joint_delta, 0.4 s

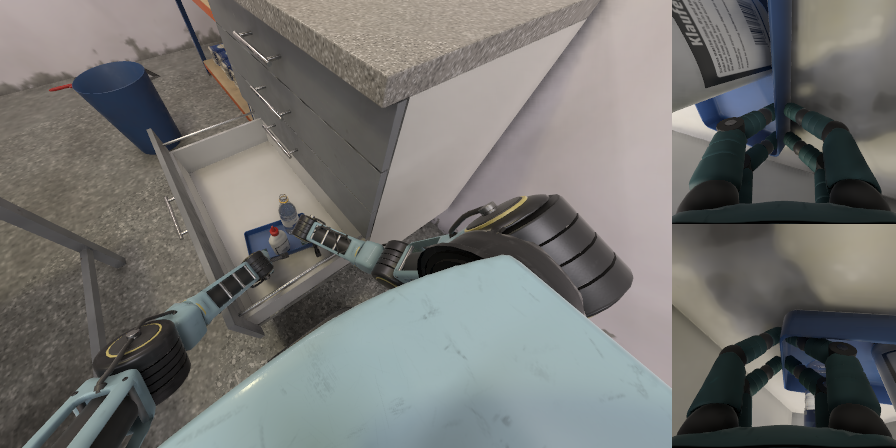R joints 15 4 -24 58 -12 -57 -49, 509 -207 211, 35 -22 -91, 23 96 -14, 0, tips 19 -6 130, 19 7 127, -19 6 130, -19 -7 129. L joints 47 -4 -105 39 -149 39 -110, 513 3 211, 46 -4 -89, -86 21 -46, 0, tips 19 7 131, 19 -8 131, -19 -8 131, -19 6 130. Torso joints 306. Camera 107 -39 991, 43 -30 -85, -57 -82 0

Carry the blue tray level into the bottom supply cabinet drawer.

R495503499509502499496523t500483500i500519502m500517500r500485500 L500499500499498499503522t500516500i500485500m500485500r500517500
